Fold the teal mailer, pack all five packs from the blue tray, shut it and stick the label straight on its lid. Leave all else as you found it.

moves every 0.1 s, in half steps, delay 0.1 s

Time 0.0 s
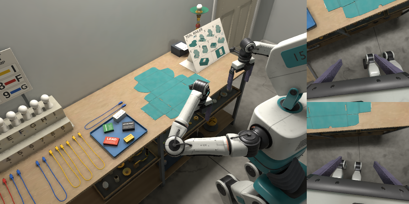C544 R616728522500600500587500549128e685688532 L547742458500600500587500549128e513707399

hold
B504500502
B513500508
B525500516
B538501523
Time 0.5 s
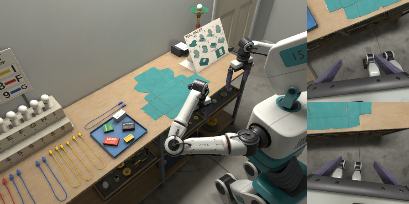C544 R613728524500600500587500550128e683688534 L545742459500600500587500550128e512707400

B548501529
L498502500 B556502534
R498500500 B561502537
B563502539
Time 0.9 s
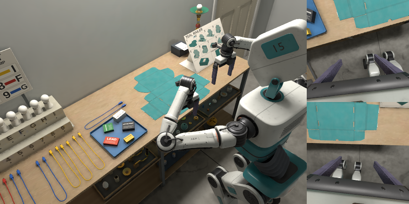C544 R592728539500600500582500558128e663688554 L530742468500600500582500558128e504707405

B563502539
B560502536
B554502533
B545502528
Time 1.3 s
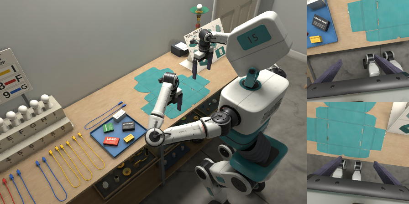C544 R563728554501600500575500567128e632688577 L510742477500600500575500567128e491707411

B534501522
B523500514
R504500500 L502498500 B510500506
hold
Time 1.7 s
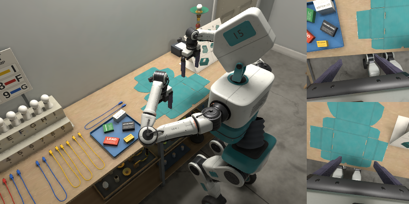C544 R548728561501600500570500571128e613688589 L500742480500600500570500571128e484707414

hold
hold
hold
hold
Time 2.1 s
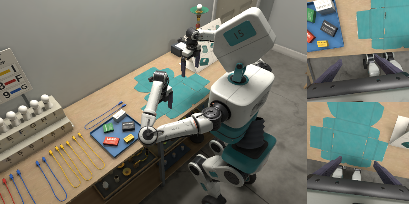C544 R549728560500600500571500571128e613688590 L500742480500600500571500571128e484707414

hold
R503518526502500502460e523494508 L485512532500502500460e496490519
R503538552504502504460e544486514 L470524563500502500460e490478537
R505546566505502506460e546494516 L465528578500502500460e489472547
R504544564507502505460e540510516 L465528576e493472549
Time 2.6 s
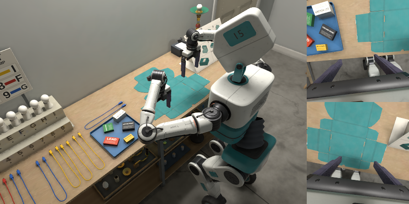C544 R549733566499600502571499570124e617687591 L497744486500600500571500570128e482705418

R504544562507502505460e534520515 L463528574502502502460e493484553
R504544562505502506460 L463528574502502502460e496496559
R504544562505504506460 L463528576502502502460e496508565
R504544564507504505460 L463526576502502502460e499512566
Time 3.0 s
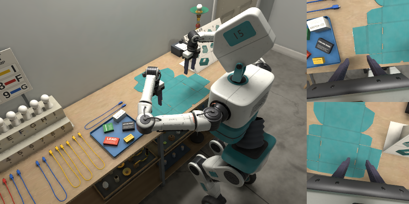C544 R550742580495600505572500569052e625691594 L489750502501600499572500569061e481701431

R504542562507502505467 L465528576502502500460e503508566
R504546562507502505500 L465532576502502502479e505510566
R504544564507502505500 L463528576502504502500e510506565
R504542564507502505500 L463528576
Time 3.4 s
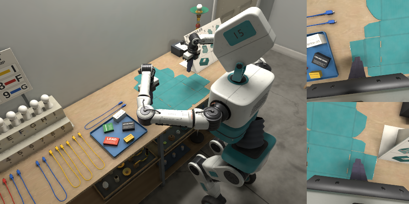C544 R551752593492599510574500568000e631695597 L482756519501600499573500568000e481704445

R504546562507502505500 L463528576
R504544558507504505500 L465530574502502502500
R504550544505502506500 L470538563
R501550532 L477546553502502502500
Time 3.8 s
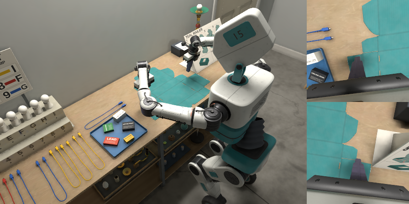C544 R552762607488598514575500566000e635701598 L474762535501600499575500567000e485705461

R500546518502502502500 L487548531
R501538506 L493544511
R500526500 L498532500
R500516498 L500518500
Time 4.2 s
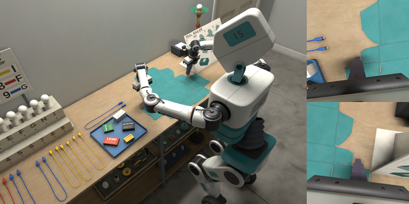C544 R552772611486598516575500566000e636705598 L471772542500600500575500566000e488709469

L500508502500500500500
R500502500
hold
hold
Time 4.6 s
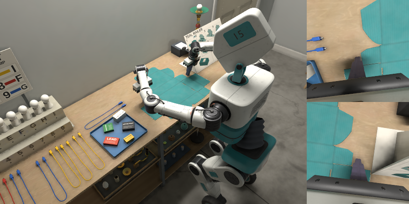C544 R552774611486598516575500566000e637706598 L471774542500600500575500566000e489709469

R493502495 L504504504
R487502487 L507502507
R482502484 L511502509
R482498484498498502500 L513498509502500498500
R484476485491498511500 L513478511509500489500
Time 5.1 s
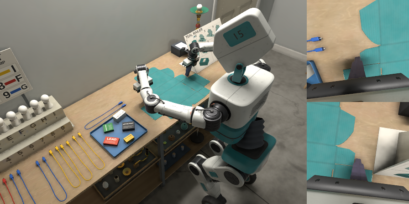C544 R550774609487598516576499565000e634706598 L472774542500600500575500566000e489709469

R482452484482500522500 L517454514518500480500
R471436475477500528500 L531438525524502474500
R460438466477498528500 L542440536524502474500
R447452455478498524500 L555452547522502476500
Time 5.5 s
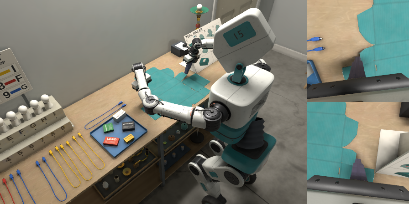C544 R548765607476597507575514564000e639705598 L473766544510599510574486566000e487708466

R441468448482498520500 L564468554518502478500
R438490446489500511500 L564488556
R438508446 L557500553
R445536451502500496500 L553524547498500502500
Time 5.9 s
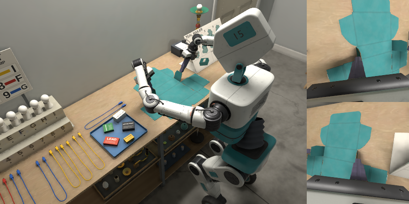C544 R537756597462592495571532562000e636705598 L486758554524595521571468562000e489708469

R456560462507500489500 L542546540495500507500
R476578478511500485500 L529560527491500511500
R489568491509500487500 L513558513489500513500
R513506513510498479500 L486502485486500517500
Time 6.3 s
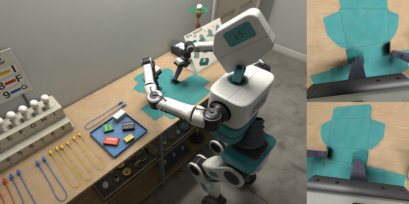C544 R527766588468595499573526564000e623707596 L495766563520597517573474564000e493710478

R542454536509498469500 L460448462482500522500
R565444550507498469500 L444442437482500522500
R584468554505498473500 L440466420484500518500
R597490545502500480500 L447490407489500511500
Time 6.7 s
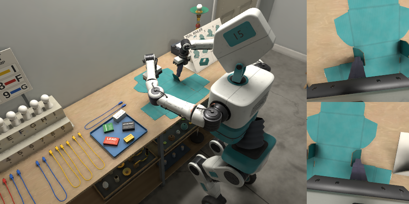C544 R535761595486599504575508566000e619702594 L488761555505600505575493565000e494704478

R603504530499500488500 L460504399
R608512517497500492500 L469514393498500500500
R610514513495500494500 L473516394
R610516511493500495500 L475516394
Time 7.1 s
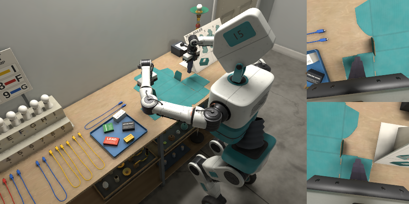C544 R557761602496600505575500566000e634701597 L479761534499600501575500566000e484704459

R605520510493500495500 L478520396
R591536509e580510494 L479536410
R571548507498500496500e563512492 L483550427
R541538504498500496500e532508495 L490536459
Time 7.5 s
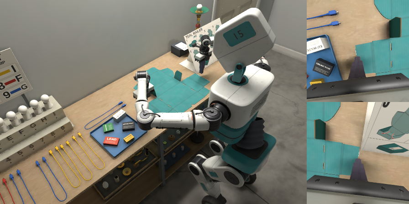C544 R579766604498600501575500566000e655704597 L473766512500600501575500566000e481707437

hold
L500500500
R500500500
hold
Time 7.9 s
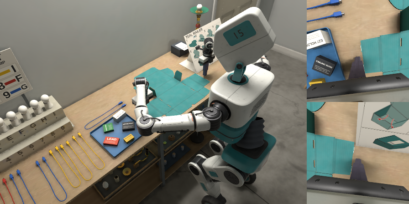C544 R584771605500600500575500566000e659705597 L472771507500600500575500566000e481709432

hold
R498512500 L500512500
R494524499 L500522500
R491520493 L504518504
R489506489 L511506509
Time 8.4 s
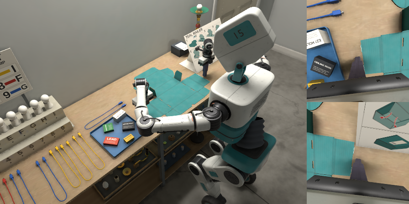C544 R584774604500600500575500566000e658706597 L472773507500600500575500566000e481709432

R487502487 L515502513
R485498489 L513498513
R487476489 L513476511
R487452489 L513452513
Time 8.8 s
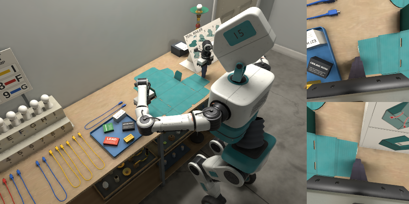C544 R581774602501600500575499566000e656706597 L474774509500600500575500566000e481710434

R476438478 L526438524
R463438468 L538440534502500498500
R447450455 L551452545
R439468448 L560468554
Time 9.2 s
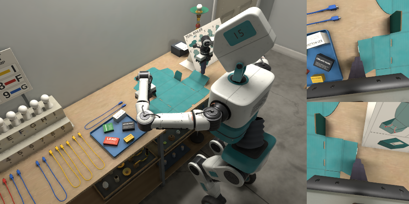C544 R578762600501600501576498565000e652702598 L478762511499600499575502567000e481705438

R436494446 L562494556
R445508453e452492499 L553510549
R463524468e470502499 L537524532
R483536486 L517538514
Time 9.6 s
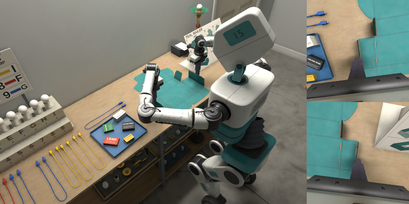C544 R566759589501600500575499566000e639699598 L490759522500600500575501566000e482704449

R502544502 L498544498
R515544513 L484542485
R522542518 L478542480
R522540520 L478540480
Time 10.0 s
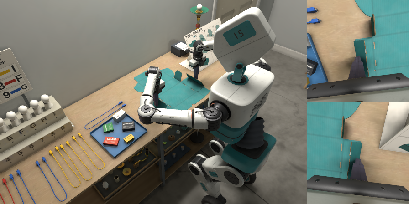C544 R565767588500600500575500566000e639703598 L490766523500600500575500566000e482708449

R518534516 L483534486
R511526511 L489524491
R505512506 L493510495
hold
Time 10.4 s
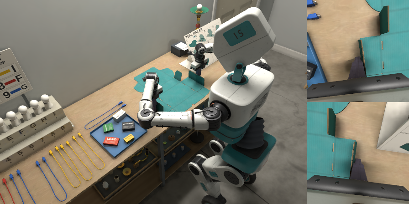C544 R569774592500600500575500566000e644706598 L487773520500600500575500566000e481711445

hold
L500500500
hold
R496500496 L504500504
R489500493 L509500509
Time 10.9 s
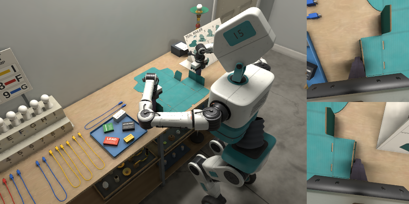C544 R569774592500600500575500566000e644706598 L487774519500600500575500566000e481711444

R489500493 L509502511
R491502493 L507502509
hold
R493498495 L507498505
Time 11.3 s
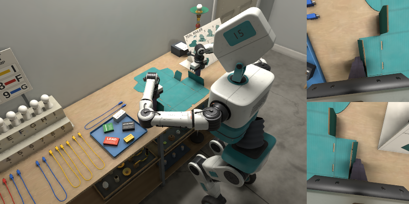C544 R568774591501600501575499566000e642706598 L488774520500600500575501566000e482711446

R491482493 L509484507
R489464491 L511468509
R483454486 L517456514
R478452480 L524452520
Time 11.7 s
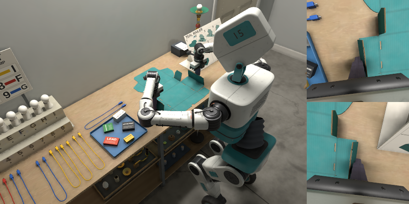C544 R568770591501600501575498566000e641705598 L488770521499600499575501566000e482709447

R469454473 L531452529
R463458468 L538460534
R458470462 L544470540
R456484460 L546484542
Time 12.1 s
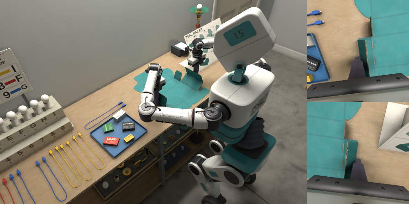C544 R563760587501600501575498566000e636700598 L492760524499600499575502566000e483705452

R458496466 L542498538
R472500477e475490494 L527502526
R509512507 L491514491
R546526542 L454526458
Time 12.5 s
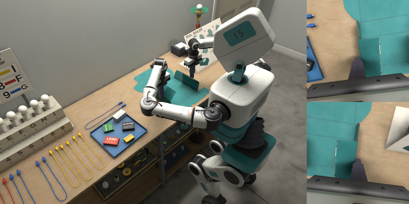C544 R555757580501600501575499566000e628698596 L500757531500600500575501566000e485703460

R566526560 L434526442e481508428
R572518559 L434518438
R576512541 L451510429
R580510514 L474510422
